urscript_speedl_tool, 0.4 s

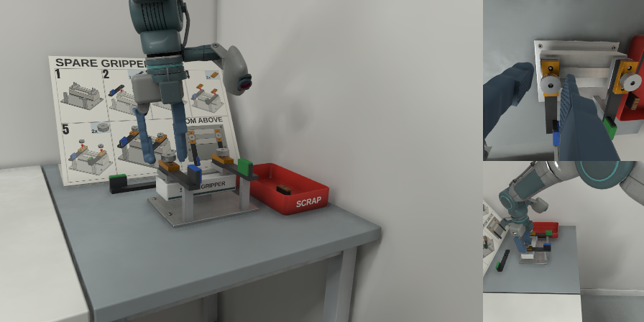R -112 179 691, 12 99 4, 95 -12 27, 40. Base. Camera 280, 1 26 96, 100 -3 0

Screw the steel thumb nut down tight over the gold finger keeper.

speedl(in_tool([0.028, -0.007, -0.002, -0.01, 0.21, -1.76]), a=5)
rq_move(142)
set_base([0.000, 0.000, 0.000])
